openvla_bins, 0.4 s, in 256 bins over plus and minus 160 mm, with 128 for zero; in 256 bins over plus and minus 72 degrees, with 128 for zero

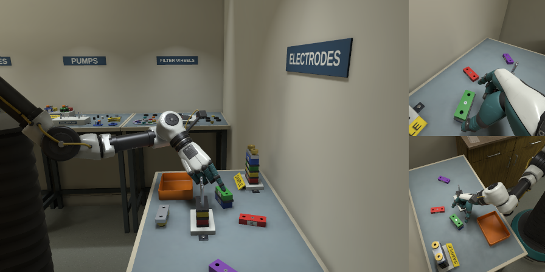R 36 135 859, 51 77 38, 31 25 -92, 61, tips 15 -5 125, 15 99 125, 6 43 74, -10 40 66, -22 40 58. Base. Camera 432, 0 -97 -26

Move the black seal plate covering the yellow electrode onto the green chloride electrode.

105 86 80 128 137 130 164 128 128 128 128 128 128 128 128 128 128 128 128 128 127 130 128 128 128
